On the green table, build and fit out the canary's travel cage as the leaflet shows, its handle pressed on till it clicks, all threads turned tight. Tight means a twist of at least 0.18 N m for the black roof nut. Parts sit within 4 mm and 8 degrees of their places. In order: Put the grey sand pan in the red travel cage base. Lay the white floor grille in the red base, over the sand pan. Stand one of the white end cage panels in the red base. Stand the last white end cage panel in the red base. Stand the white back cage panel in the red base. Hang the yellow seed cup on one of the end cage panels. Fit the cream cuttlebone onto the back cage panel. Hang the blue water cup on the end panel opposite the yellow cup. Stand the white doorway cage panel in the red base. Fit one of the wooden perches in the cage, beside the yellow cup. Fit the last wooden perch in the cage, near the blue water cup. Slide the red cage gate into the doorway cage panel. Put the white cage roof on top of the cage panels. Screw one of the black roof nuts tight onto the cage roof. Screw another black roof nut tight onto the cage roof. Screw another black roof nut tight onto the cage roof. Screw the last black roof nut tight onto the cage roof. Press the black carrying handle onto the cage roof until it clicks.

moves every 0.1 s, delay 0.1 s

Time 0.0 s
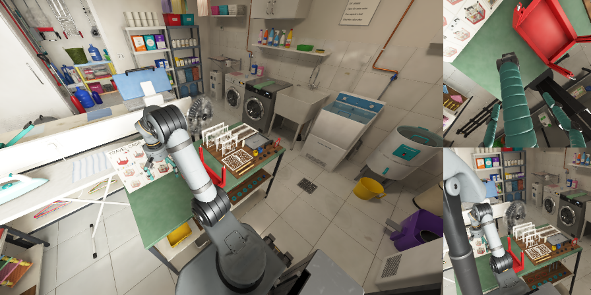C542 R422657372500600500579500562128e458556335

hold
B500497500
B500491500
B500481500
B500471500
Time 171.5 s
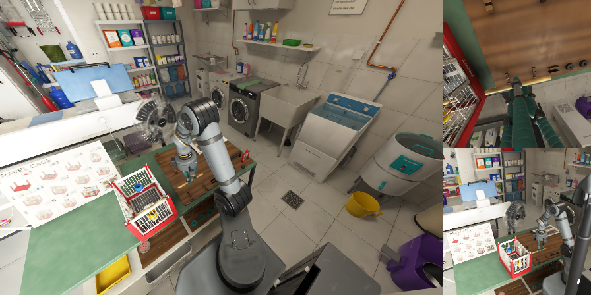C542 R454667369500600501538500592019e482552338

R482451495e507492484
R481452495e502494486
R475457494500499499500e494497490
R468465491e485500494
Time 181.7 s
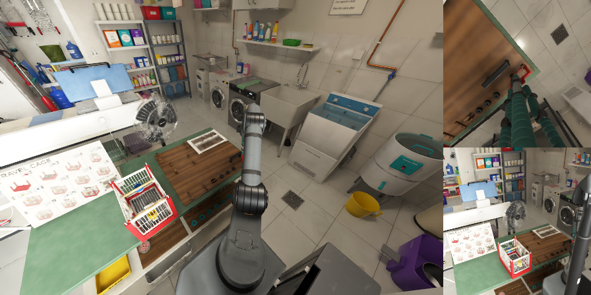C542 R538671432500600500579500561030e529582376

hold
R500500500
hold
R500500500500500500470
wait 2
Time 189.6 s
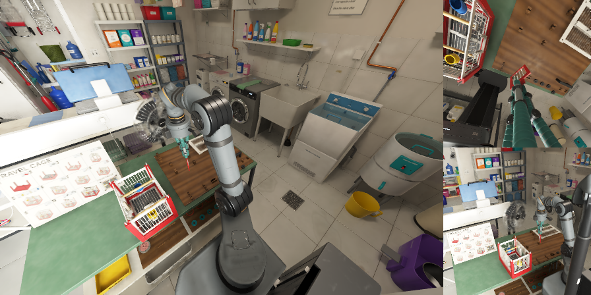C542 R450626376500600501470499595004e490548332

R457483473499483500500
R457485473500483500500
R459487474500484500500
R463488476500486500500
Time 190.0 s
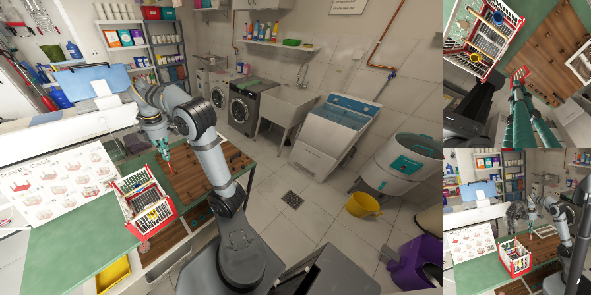C542 R431619364500600500447500585004e480548329

R472492482500489500500
R481496489500492501500
R490499494499496501500
R495499497
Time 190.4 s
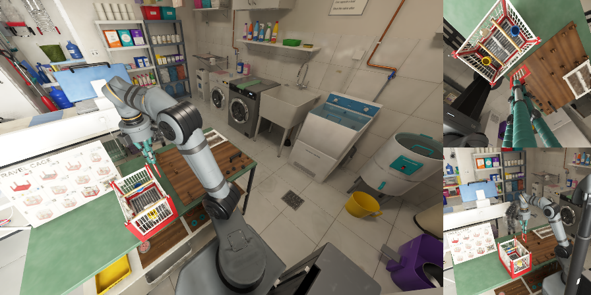C542 R420616357500600500434500576004e471550326

R498500499500499500500
hold
hold
hold
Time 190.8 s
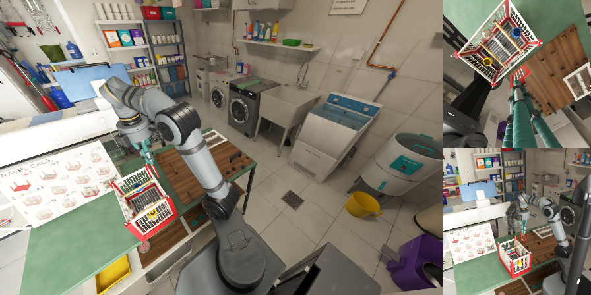C542 R419616356500600500434500575004e469550326

hold
R500507500
R500516500
R500528500
R500538501
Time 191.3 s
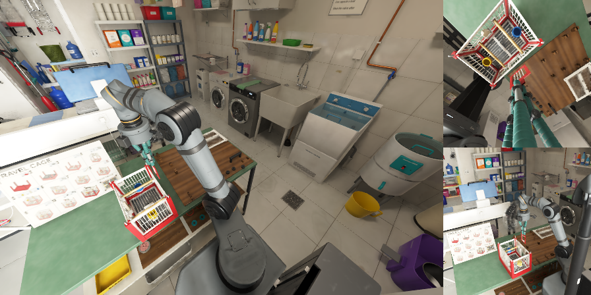C542 R420620357500600500434500575004e470550326

R500542501
R500539500
R498529498
R496518496
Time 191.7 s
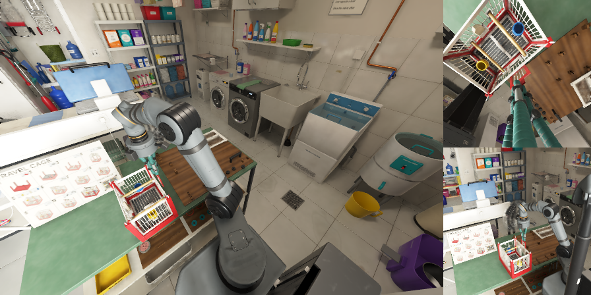C542 R420637357501600500434501575004e469552328

R496509496
R498504498
R499501499
hold
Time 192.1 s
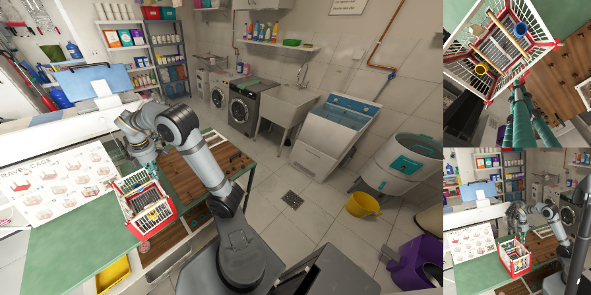C542 R418642355500600500434500575004e468552328

R500500500
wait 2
R500503500
R499505500
R499507500
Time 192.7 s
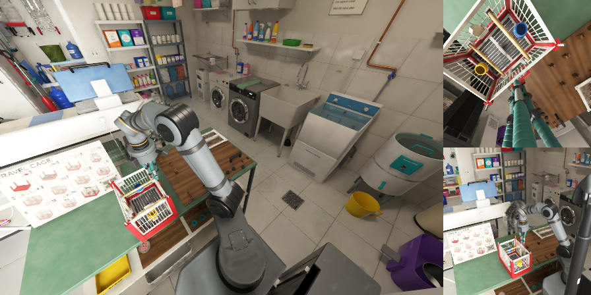C542 R418643355500600500434500575004e468552328

R500507500
R500506500
R500503499
R500501500
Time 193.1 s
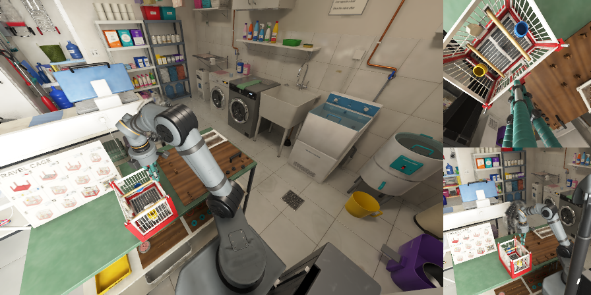C542 R418646355500600500434500575004e467553329

hold
hold
R500500500
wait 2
R500504500e502503503
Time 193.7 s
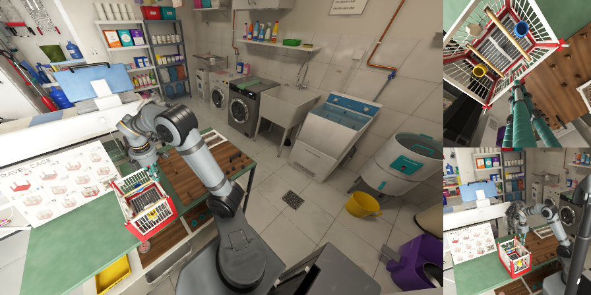C542 R418646355500600500434500575004e467553329

R500508500
R499507499
R497504497
R496501496
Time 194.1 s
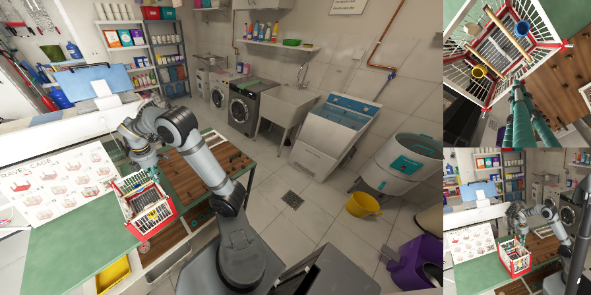C542 R418649355500600500434500575004e467555330

R495500495
hold
hold
R495500496499502501510
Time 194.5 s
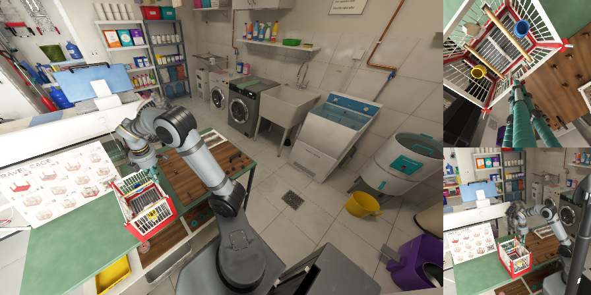C542 R417649355501600501434500575004e465555329

R495500496499505501509
R495500496499509501500
R495500498500512501500
R495500499500515501500
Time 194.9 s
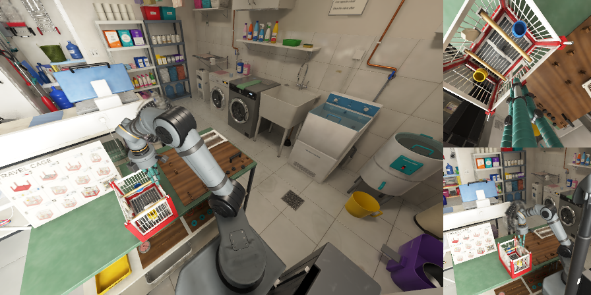C542 R417649355501600500442500582014e465555329

R495500499500516501500
R495500499500516501500
R495500499500516501500
R495500499500515501500
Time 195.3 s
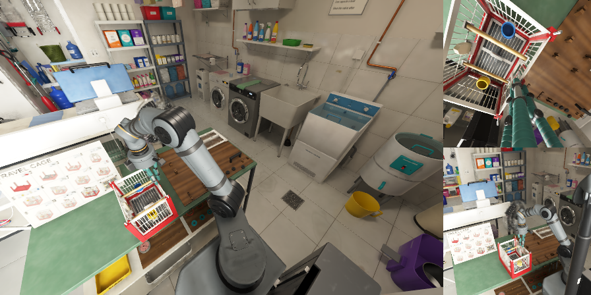C542 R416649355501600501463500593014e465555329

R495500499499513501500
R495500498499509501500
R496500498500506501500
hold
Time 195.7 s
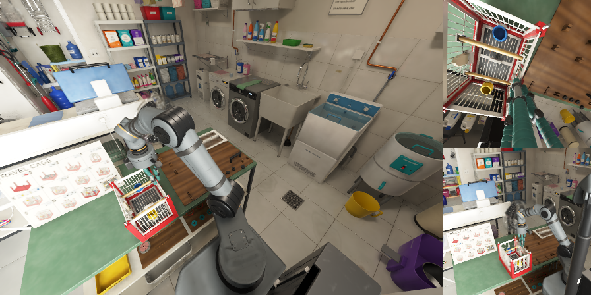C542 R415649355501600500479500598015e464555329

hold
R496500498500500501506
hold
hold
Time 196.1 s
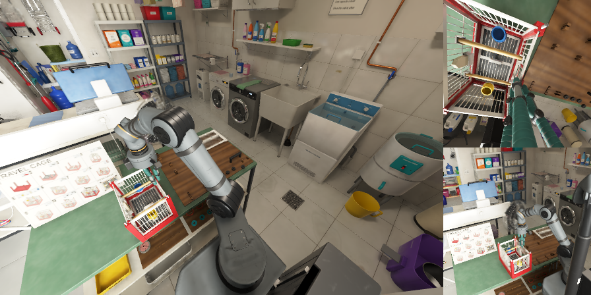C542 R415649355500600500481500598019e464555329

hold
hold
R499502499
R498504498
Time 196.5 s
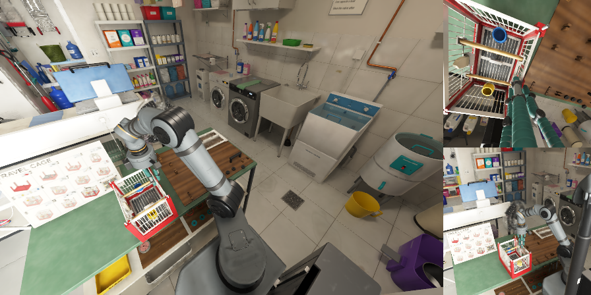C542 R415649355500600500481500598021e464555329

R498505498
R498504498
hold
hold
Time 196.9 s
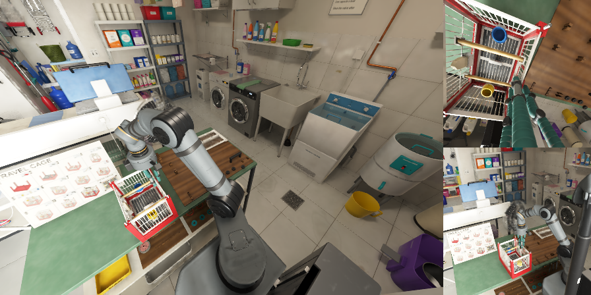C542 R415651355500600501481499598021e464555329

hold
R499504498
R499509498
R498513498
R498514499
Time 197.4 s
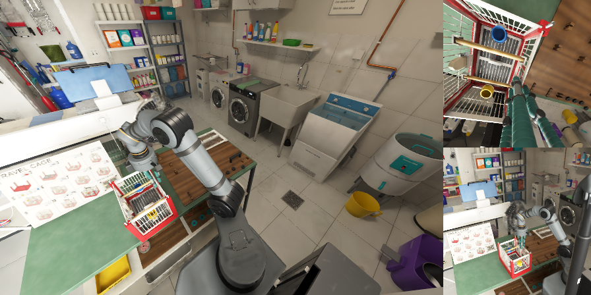C542 R415653355500600501481499598022e463556330

R498515499
R498514499
R498513499
R498512499
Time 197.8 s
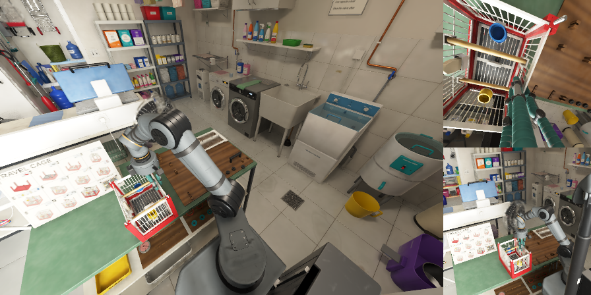C542 R415659354500600500481500598021e461557331

R498509499
R498506499
hold
hold
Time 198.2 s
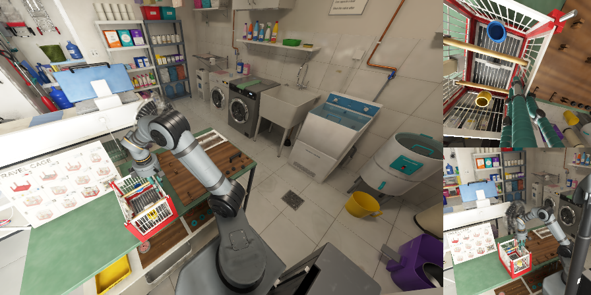C542 R415662355500600501481499598021e460559331

R498501499
hold
R498501499499500500509
hold
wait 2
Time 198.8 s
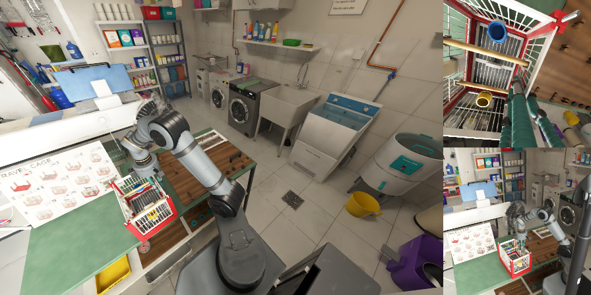C542 R415663354500600500481500598028e460559332

R501498501
R501493501
R500486500
R500476499
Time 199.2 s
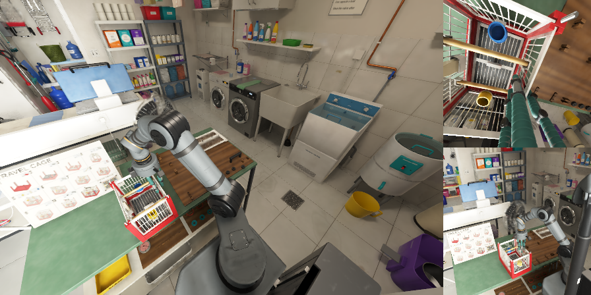C542 R415661354500600500481500598030e461559332

R500467500
R500464500
R500467500
R500475500
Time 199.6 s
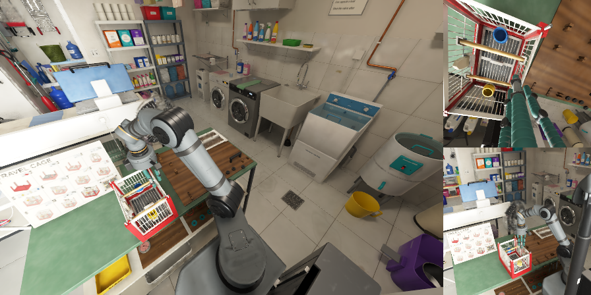C542 R415648354500600500481500598030e464555329

R500483500
R500491500
R500496501
R500498500
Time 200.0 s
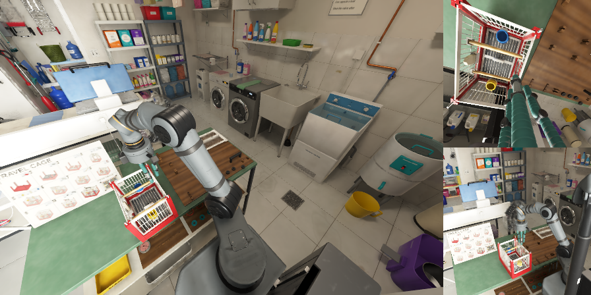C542 R415640354500600500481500598030e466553328

hold
R500500500
hold
R500500501500501500540
R502495505500503500540
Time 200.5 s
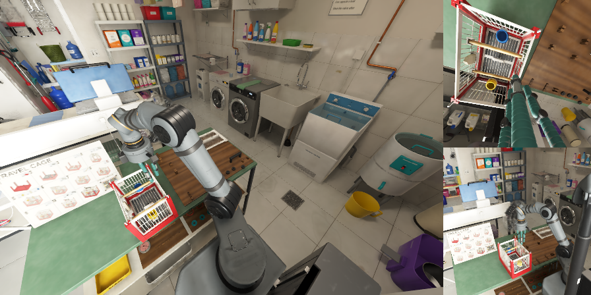C542 R415640354500600500481500598030e465553328

R506491512501507500540
R513493525501516501540
R519497538501524502540
R522504546502528502540
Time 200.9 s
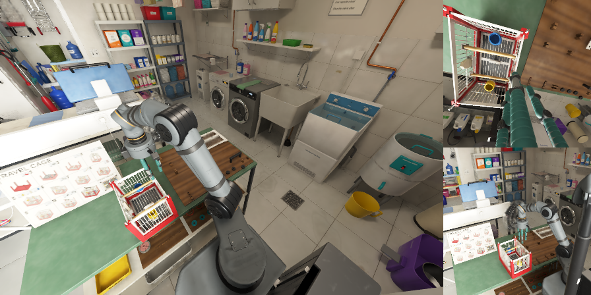C542 R417637360500600501493499600049e468553330

R523510548503529503540
R522513547504529505540
R522514546504528506540
R522515546504528507540
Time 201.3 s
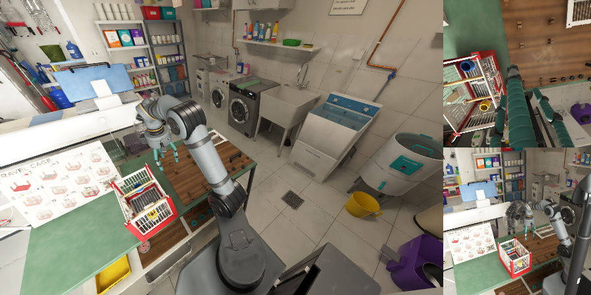C542 R427640380496600505536497593085e473554338

R521516546505528508500
R521516545505527509500
R520515543505526509500
R520515542505525510500
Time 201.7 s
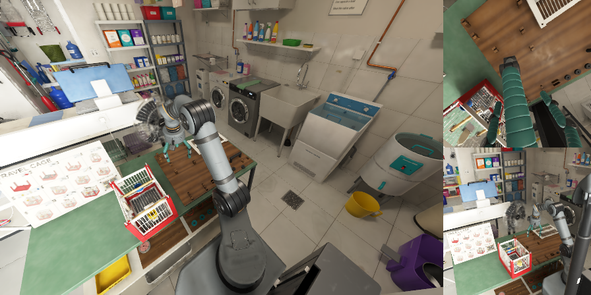C542 R436647400489598514571498570121e479556345

R519515542505524512500
R519514542505524513500
R518513541504523514500e520510516
R517513540504522515500e521511517
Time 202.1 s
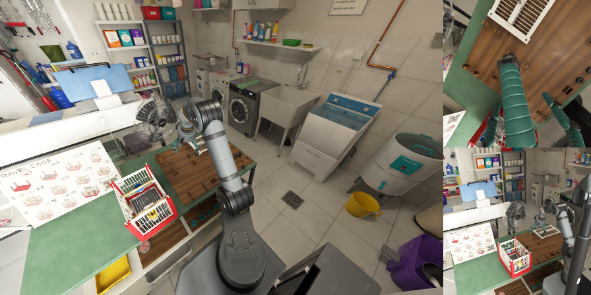C542 R445654418480595525592508539125e486559353

R517513539504521515500e521512516
R516513538504520516500
R516512538504520517500
R516512537504519518500
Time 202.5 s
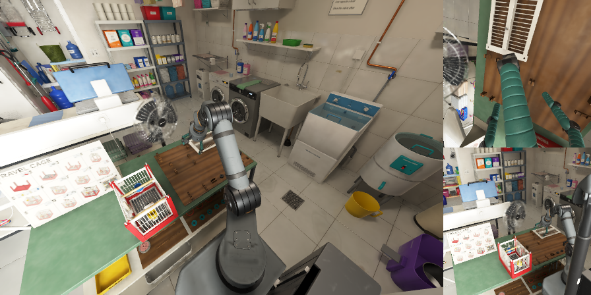C542 R453660435471588538596528509125e494565361

R516511537504518519500
R516511536503517519500
R516510536503516520500
R514510535503515521500
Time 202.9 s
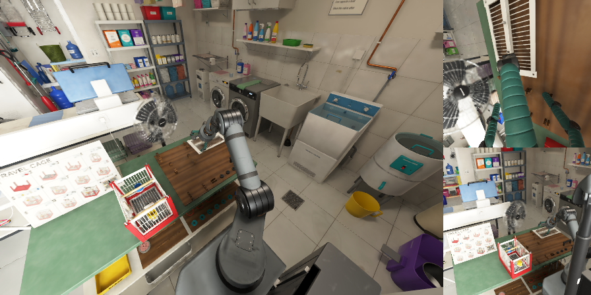C542 R460665451461577551584552484125e505576367

R514510534503514521500
R513510533503512521500
R513509533503511522500
R513508531503510522500
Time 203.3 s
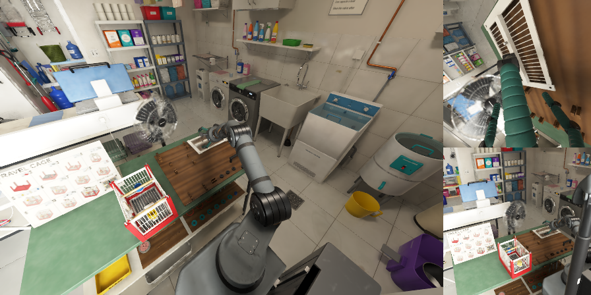C542 R467670466453563562559574470125e516596371

R511507527502509520500
R508506520502506515500
R503504513502503510500
R501501508502502506500
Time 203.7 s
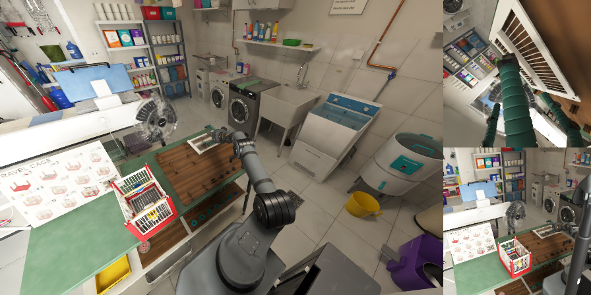C542 R473673478446548569532588465125e523615373

R501500504
hold
hold
hold
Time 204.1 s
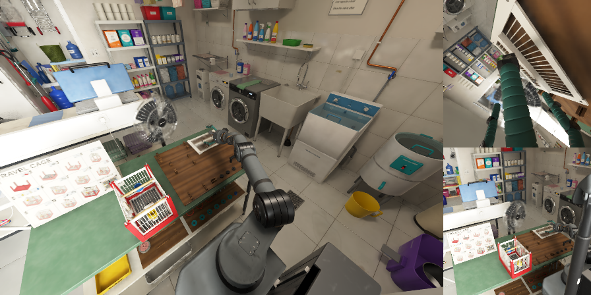C542 R474674480445544571527590465125e524620374

hold
R495500505
R490501511
R485505516
